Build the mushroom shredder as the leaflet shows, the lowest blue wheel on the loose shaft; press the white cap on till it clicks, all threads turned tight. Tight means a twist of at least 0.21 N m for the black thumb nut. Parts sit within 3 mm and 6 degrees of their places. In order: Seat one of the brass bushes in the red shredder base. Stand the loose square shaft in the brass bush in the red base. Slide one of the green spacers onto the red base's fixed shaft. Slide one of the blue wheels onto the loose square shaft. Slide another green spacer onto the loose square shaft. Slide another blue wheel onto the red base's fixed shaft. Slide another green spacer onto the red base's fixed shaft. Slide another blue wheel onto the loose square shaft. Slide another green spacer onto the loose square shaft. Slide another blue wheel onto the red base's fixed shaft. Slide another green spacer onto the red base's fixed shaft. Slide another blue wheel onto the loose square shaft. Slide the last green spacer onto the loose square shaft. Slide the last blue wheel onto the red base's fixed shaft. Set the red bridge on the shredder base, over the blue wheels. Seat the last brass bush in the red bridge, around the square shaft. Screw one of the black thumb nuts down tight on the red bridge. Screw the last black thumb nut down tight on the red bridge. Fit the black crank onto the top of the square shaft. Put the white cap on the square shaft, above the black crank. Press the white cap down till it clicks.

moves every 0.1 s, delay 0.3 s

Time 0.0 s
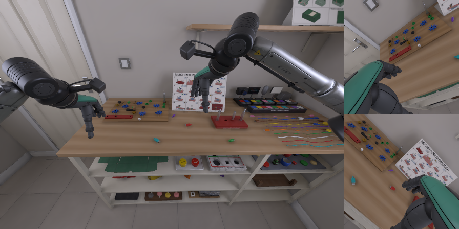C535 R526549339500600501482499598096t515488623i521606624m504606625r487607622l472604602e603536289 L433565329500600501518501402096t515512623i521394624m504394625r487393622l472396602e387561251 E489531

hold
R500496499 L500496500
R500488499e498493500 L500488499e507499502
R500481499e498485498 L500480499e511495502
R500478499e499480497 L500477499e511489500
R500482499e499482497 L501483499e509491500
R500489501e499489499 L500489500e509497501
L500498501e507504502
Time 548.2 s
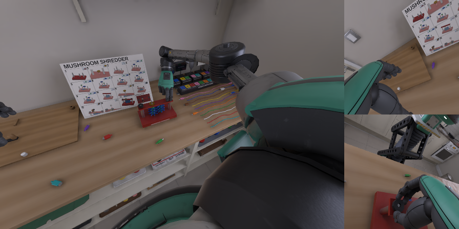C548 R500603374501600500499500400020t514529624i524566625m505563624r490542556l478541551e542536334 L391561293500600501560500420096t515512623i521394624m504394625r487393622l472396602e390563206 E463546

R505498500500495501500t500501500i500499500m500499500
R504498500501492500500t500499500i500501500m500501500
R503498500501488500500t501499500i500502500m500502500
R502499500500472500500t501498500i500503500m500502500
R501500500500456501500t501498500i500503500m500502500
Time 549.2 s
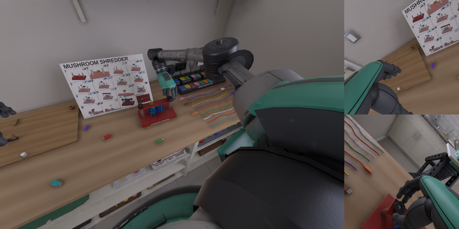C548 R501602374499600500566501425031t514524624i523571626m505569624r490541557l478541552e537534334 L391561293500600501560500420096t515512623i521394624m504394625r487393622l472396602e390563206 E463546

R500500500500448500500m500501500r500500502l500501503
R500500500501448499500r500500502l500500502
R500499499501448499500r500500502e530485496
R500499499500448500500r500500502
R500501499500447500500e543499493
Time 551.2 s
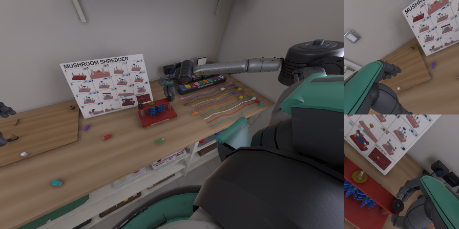C548 R500602372500600500451500587032t515523624i523570626m506570625r490540566l478539559e588530319 L391561293500600501560501420096t515512623i521394624m504394625r487393622l472396602e390563206 E463546

R498499500500554500500t501511497i499494498m500495498
R498499500500554499500r500500497
R499499500500554499500t504511497i500495499m500497499r500500497l501501498
R499499501500555500500l501501498
R499498501500555500500r500500497l500501498
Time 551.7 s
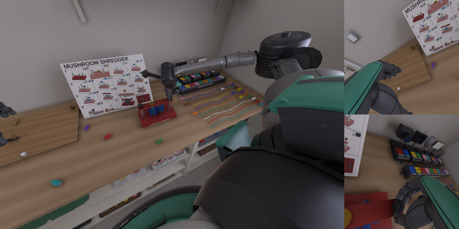C548 R500603373498600499533501594021t513529624i523565625m506564624r490540563l479539557e573528328 L391561293500600501560501420096t515512623i521394624m504394625r487393622l472396602e390563206 E463546

R499498500499554499500t505511498l500500498
R499499501499554500500r500501497l500500498e463503503
R499499501499555500500e465495500
R500498501500555500500i499494498r500501498l500501498
R500498501500554500500
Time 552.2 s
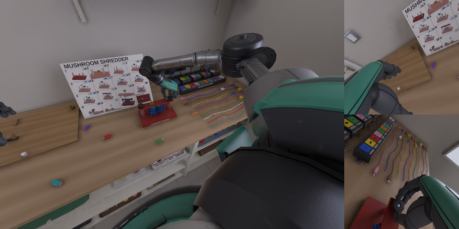C548 R500603373499600500598501522020t513529624i524565625m506564624r490540559l479540553e551530334 L391561293500600501560501420096t515512623i521394624m504394625r487393622l472396602e390563206 E463546

R501499501499554501500e485512500
R501499501499555501500r500501499l500501499
R501499501499555501500
R502499501499554501500
R502499501499551500500t505510497m500497499r499502499
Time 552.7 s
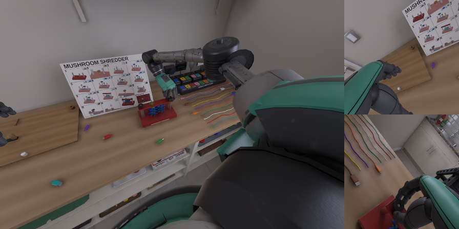C548 R500603373500600501570501428020t514529624i524565625m506564624r490541557l478541551e537533334 L391561293500600501560501420096t515512623i521394624m504394625r487393622l472396602e390563206 E463546

R502499501499533500500
Rt508511497
hold
hold
R501498499500498501500t505508498i499496499
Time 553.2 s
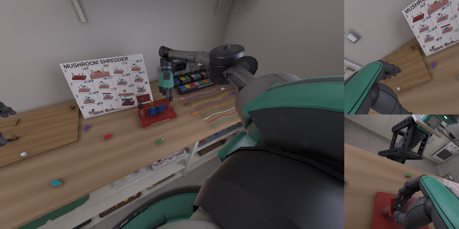C548 R500603374501600500498500400020t513530624i524565625m506565625r490543556l478542551e542537334 L391560293500600501560501420096t515512623i521394624m504394625r487393622l472396602e389563206 E463546

R501497499500495502500t501503500i499499500m500499500
R501497499500492501500t499500500i500501500m500501500
R501498499500489500500t500499500i500501500m500502500
R500499499500479500500t500499500i500502500m500502500
R500499499501469500500t500498500i500503500m500503500
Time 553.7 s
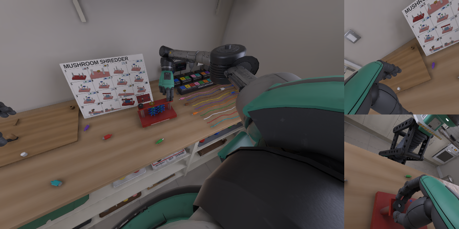C548 R501602374499600500503500400022t514528624i524565625m506565625r489543556l478542551e543537334 L391561293500600501560500420096t515512623i521394624m504394625r487393622l472396602e390563206 E463546

R499499499501464500500t500495499i500506500m500505500r500499501l500499501
R499500500501463500500t500494499m500505500r500499502l501497503e491491500
R499500500500463499500t501495500i500504500r500498506l500499504
R500499500500466499500t501498500r500499504l501498504
R500499500500479500500r500499507l501499506
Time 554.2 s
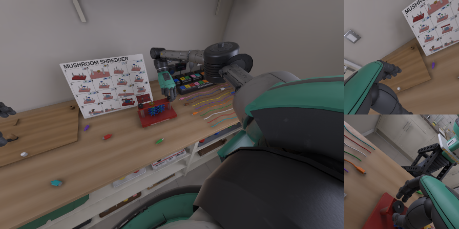C548 R501602374499600500551501414032t514524624i524570625m506571625r490543556l478541551e538536334 L391561293500600501560500420096t515512623i521394624m504394625r487393622l472396602e390563206 E463546

Rl501499504
Rr500499503
Rr500500502l500500501
Rt500501500i499498500m500497500
R500501499501500499500t500507500i499492500m500492500
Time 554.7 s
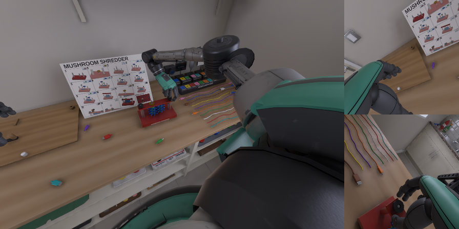C548 R500602374499600499581500441037t515521624i524573625m506573625r490541565l479539558e537532334 L391560293500600501560501420096t515512623i521394624m504394625r487393622l472396602e390563206 E463546

R500501500t500511500i500489500m500488500
R500501500t500510500i500489500m500488500
Rt500506501i500495500m500499500
Rt502513496i499494498m500493496r500500499l501501499
Rt504529488i498487494m499486492r500500497l501501498
Rt506540480i497481492m499480490l501500497
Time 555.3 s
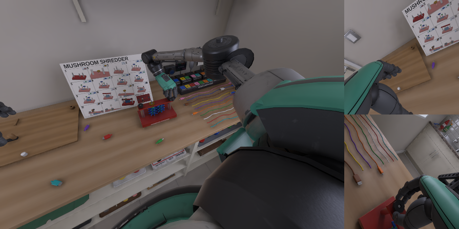C548 R500602374500600500580500441022t515527624i524564626m506564626r490541566l478539559e536532334 L391560293500600501560501420096t515512623i521394624m504394625r487393622l472396602e390563206 E463546

Rt506538481r500500497l501500497
Rt506539481i496479492m498478490r500500497
Rr500500497l500500498
Rr500500497l500500498
R501499500500504500500i495478491m505486493l500501498
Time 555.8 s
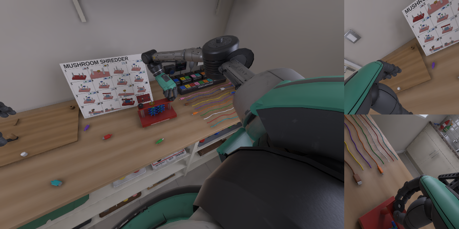C548 R500603374500600500581500441018t514530624i525563625m507564625r490540563l479539556e537533334 L391561293500600501560500420096t515512623i521394624m504394625r487393622l472396602e390563206 E463546

R501499500500508500500r500501497l500501498
R501500500500509500500
R502500500500510500500
R502500500500510500500i492478491m502483492r500501498l500501499
R502500500500510500500
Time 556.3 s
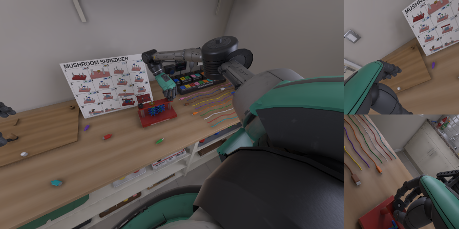C548 R500602374500600500577500436015t514530623i527562625m502559624r490541559l478540553e536533334 L391561293500600501560501420096t515512623i521394624m504394625r487393622l472396602e390563206 E463546

R501500500500509500500
R501500500500509500500t510539481m502483491r500501499l500501499
R501500500500510501500
R501500500500510500500
R502500501501510500500
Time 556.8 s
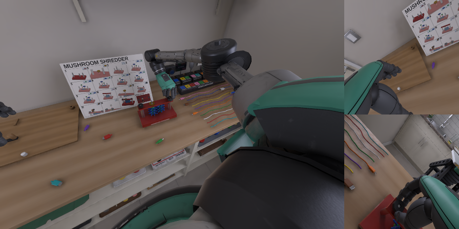C548 R500602374501600500565500424017t511530623i521564625m503560625r490542556l478541551e536534334 L391560293500600501560501420096t515512623i521394624m504394625r487393622l472396602e390563206 E463546

R503500502501510500500
R503500502500510500500
R503500502500510500500
R503500502500510500500
R503500502500510500500
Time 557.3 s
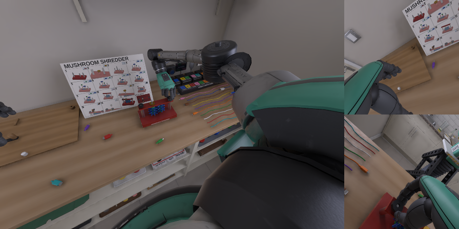C548 R500602373500600500551500414017t511530624i520564625m507560625r490543556l478542551e537535334 L391561293500600501560501420096t515512623i521394624m504394625r487393622l472396602e390563207 E463546

Rt513539480
hold
Rt515539481i500478491
hold
R503500502501502500500
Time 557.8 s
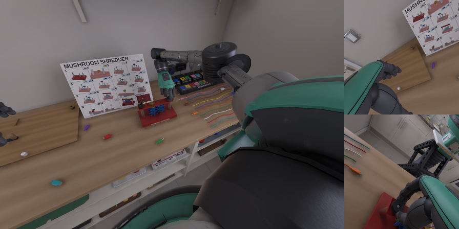C548 R500603373501600500538499407017t508530623i520563625m508561625r490543556l478542551e537536334 L391561293500600501560501420096t515512623i521394624m504394625r487393622l472396602e390563206 E463546

R503500502501504500500t516539480
R503500502500506500500
R503500502500508500500
R503500502501508500500
R504500502501508500500
R504500502500508500500
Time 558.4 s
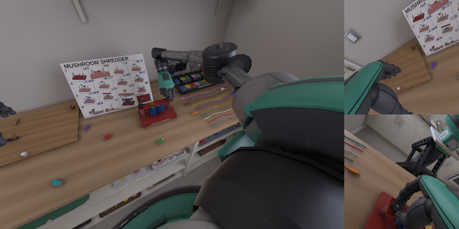C548 R500603373501600500533499405017t510530623i521563625m508561625r490543556l478542551e537536334 L391561293500600501560501420096t515512623i521394624m504394625r487393622l472396602e390563207 E463546

R504499502500508500500t517539479i499477490
R504499502500507500500
R504500502500505500500
hold
hold
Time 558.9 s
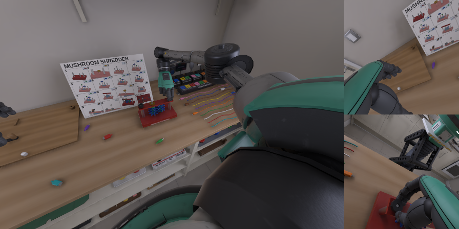C548 R500603373500600500520500402015t510531623i522563625m507559624r490543556l478542551e539537334 L391561293500600501560500420096t515512623i521394624m504394625r487393622l472396602e390563206 E463546

R508500503501498500500t510521493i499487496m498492496
R511500504502495500500t499500500i499500500m500500501
R511500504502493499500t500499500i500501500m501501500
R509501503501490499500t501500500i500501500m501500500
R508501503501478500500t502500500i500502500m501500499
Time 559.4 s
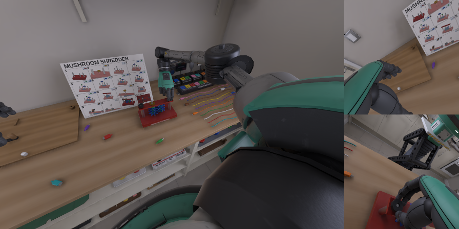C548 R500603373500600500521500402016t510530623i523564626m506560624r490543556l478542551e539537334 L391561293500600501560500420096t515512623i521394624m504394625r487393622l472396602e390563207 E463546

R504501503501465500500t502500499i500503500m500499498
R502501502501459499500t504495500i500508500m500506499r500500503l501498503
R499499500500460499500t506493500m499510499r500499504l500499503
R499499500500475500500t507493501i501504500r500498507l500499503
R500499500500491500500t503498501m499504501l501497504
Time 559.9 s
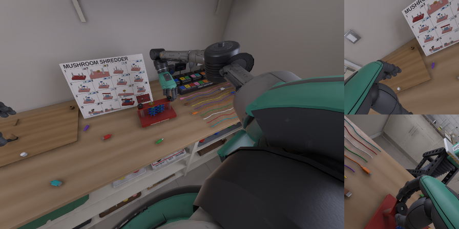C548 R502603374500600501558501419026t509525623i523568626m508565625r490543556l478542551e538535334 L391560293500600501560501420096t515512623i521394624m504394625r487393622l472396602e389563206 E463546

R500500500m499500501r500500503l501498504
Rt499502500r500500502
Rm500499500r500500502l500500502
hold
R498499499t500505500i500494500m500495500r500499502l500500502
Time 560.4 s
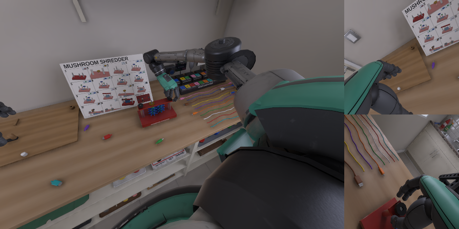C548 R502603374500600501580501440039t515519624i524573626m506574625r490541563l479539557e538533334 L391560293500600501560501420096t515512623i521394624m504394625r487393622l472396602e390563206 E463546

R496499498
R496499498499500500500i500494500m500495500
Rt500504500i500494500m500495500
Rt500504500i500494500m500495500
R500500500t500504500i500493500m500495500
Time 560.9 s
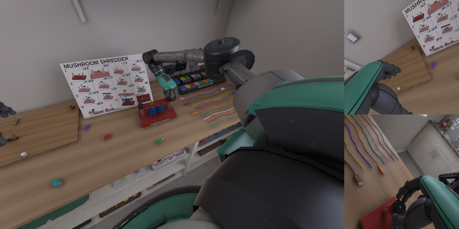C548 R501603374500600501580501440029t515524624i524568626m506569625r490540566l478539559e538533334 L391560293500600501560501420096t515512623i521394624m504394625r487393622l472396602e390563206 E463546

Rt500501500i500499499m500499499
Rt502518495i498489496m500491496r500501498l501501499
Rt504536484i496480492m499483491r500500497l501500497
Rt507548473i495473488m499476487r500500497l501500497
Rt507546474r500500497l501500497
Rt507546474i495473488m500476488r500500497l501500497
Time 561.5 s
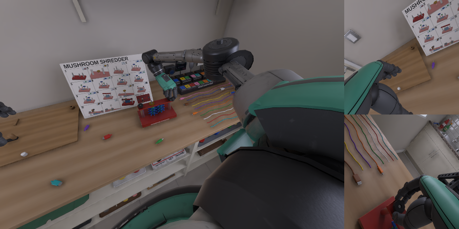C548 R500603374500600500580500440021t515528624i524563626m506564625r490540566l479539559e537534334 L391560293500600501560501420096t515512623i521394624m504394625r487393622l472396602e389563206 E463546

Rr500500497
Rt507543476i494474488m502479489r500500497l500500498
R501500501500501500500t505538481i495477490m498481491r500500497l500500498
R501500501500505500500t505543477i494475489m499479490
R500500500500508500500t505536483i495478491m501482492r499501498l500501498
